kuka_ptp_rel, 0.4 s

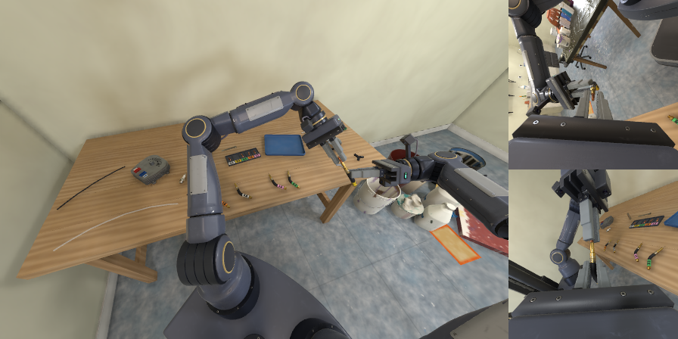R joints 10 50 25 66 35 95 -73, 488 -22 250, -49 85 -22, 77 30 -56, 12. L joints 32 53 82 77 -22 76 -133, 491 35 281, -14 -79 -60, -18 62 -77, 13. Torso joints 445. Camera 38 44 656, 54 37 -76, 56 -83 0

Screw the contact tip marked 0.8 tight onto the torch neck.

R: GRIP(0.0)
L: PTP_REL {A1 -2.58, A2 -7.01, A3 -11.37, A4 -0.10, A5 11.29, A6 -2.08, A7 39.62}
